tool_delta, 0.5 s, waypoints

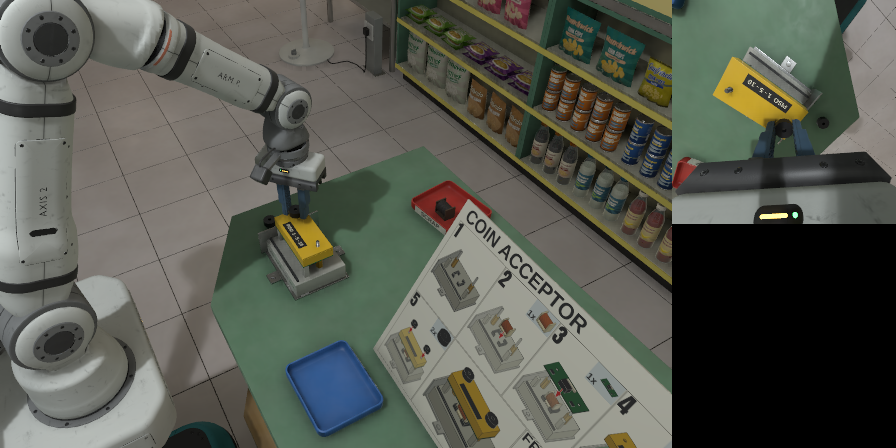R -99 703 776, 0 100 0, -94 0 35, 23. Base. Camera 807, -3 69 72, 100 4 0

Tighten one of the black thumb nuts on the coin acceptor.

R500500501500500439515 B500500500
